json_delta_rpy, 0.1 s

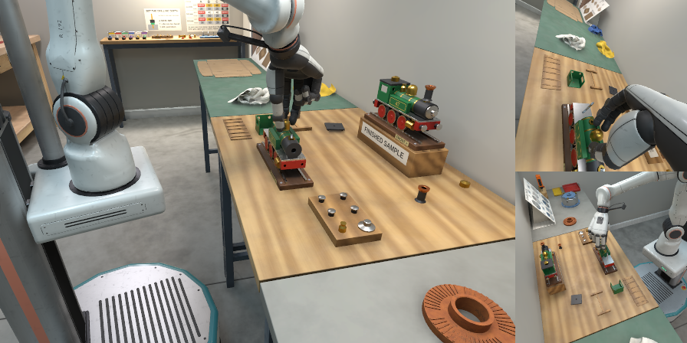R 487 -167 982, 1 -1 -100, 78 63 0, 33, tips 21 39 177, 34 93 178, 9 94 178, -14 57 93, -30 55 85. Base. Camera 89 -829 1260, 39 79 -48, 90 -44 1

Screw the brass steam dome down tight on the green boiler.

{"arm": {"position": {"x": 0.5, "y": -0.1, "z": -0.2}, "rotation": {"roll": 0.0, "pitch": -0.1, "yaw": 8.6}}}
